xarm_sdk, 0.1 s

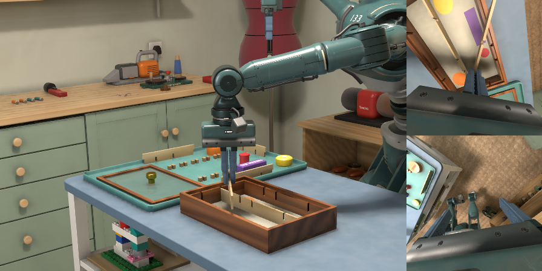R 356 -217 322, 0 0 -100, 0 -100 0, 110. L 463 571 87, 0 1 -100, 100 8 0, 3. Base. Camera 412 1850 495, 8 -97 -24, -100 -7 -3
right.set_servo_cartesian([355.6, -216.8, 321.6, -180.0, 0.0, 0.0])
right.set_gripper_position(850)
left.set_servo_cartesian([463.4, 570.8, 87.0, 179.9, -0.4, 94.5])
left.set_gripper_position(22)
base.move(0.0, 0.0, 0.0)

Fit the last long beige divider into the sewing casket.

right.set_servo_cartesian([355.5, -216.9, 321.8, -180.0, 0.0, 0.0])
left.set_servo_cartesian([448.4, 604.8, 88.0, 179.9, -0.4, 112.0])
left.set_gripper_position(3)
base.move(0.1, 0.0, 0.0)
